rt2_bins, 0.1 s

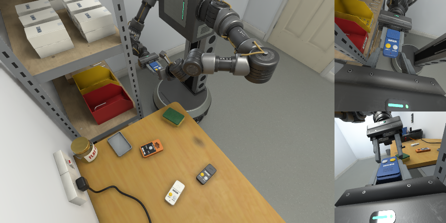R 389 214 104, 1 100 0, 100 -1 1, 42. L 389 245 122, 0 -77 -63, -100 1 0, 54. Camera 764 848 772, -33 -47 -82, -83 56 1

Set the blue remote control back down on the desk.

0 128 128 128 128 128 128 181 128 128 127 128 128 128 223
